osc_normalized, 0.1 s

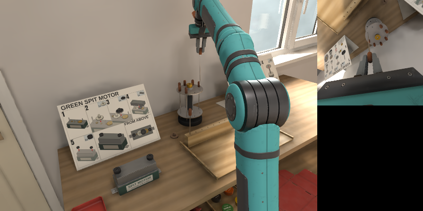R 767 -219 417, 28 -9 -96, 31 95 0, 14. Base. Camera -115 295 651, 85 -27 -46, -34 -94 -8

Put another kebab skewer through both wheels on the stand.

[0.007, -0.004, -0.017, -0.001, -0.001, 0.003, 1.00, 0.000, 0.000, 0.000]
